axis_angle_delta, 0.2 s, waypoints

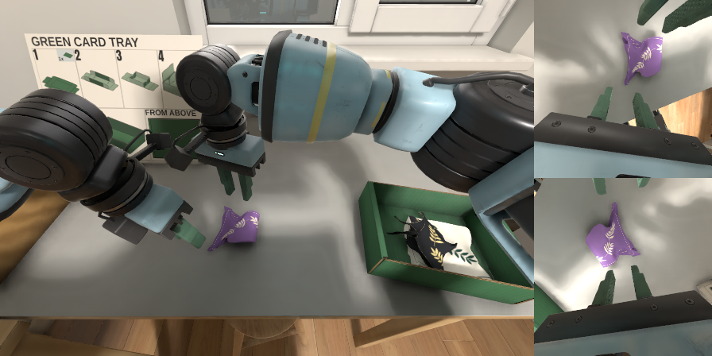R 505 57 843, -6 -6 -100, 43 90 -8, 30. L 408 132 842, 6 -29 -95, -45 -86 23, 37. Base. Head 0 46. Camera 242 0 1149, 70 0 -72, 0 -100 0

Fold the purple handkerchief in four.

right position: -0.7 -1.0 0.1; rotation: 0.19 0.01 -0.98 8.0; gripper: 3.3
left position: 0.6 0.2 0.0; rotation: 0.13 -0.21 -0.97 7.6; gripper: 4.1
base: 0.0 0.0 0.0
